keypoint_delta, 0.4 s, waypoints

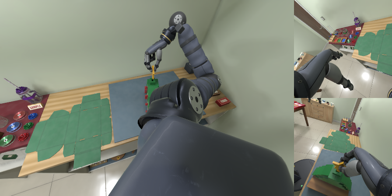R 32 315 436, 2 94 -34, -100 0 -5, 3, tips 15 38 124, 23 56 125, 6 56 125, -10 42 56, -22 42 51. L -447 287 -76, 0 100 0, 92 0 -40, 96, tips 15 12 123, 21 -106 124, 4 -106 125, -13 -107 122, -28 -104 102. Base. Head -66 52. Camera 684, 0 79 61, 100 0 0

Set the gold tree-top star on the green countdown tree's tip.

R502504498491500502500500503t502519493i498491497m499491495r500500500l501500501 L500500500 B500500500
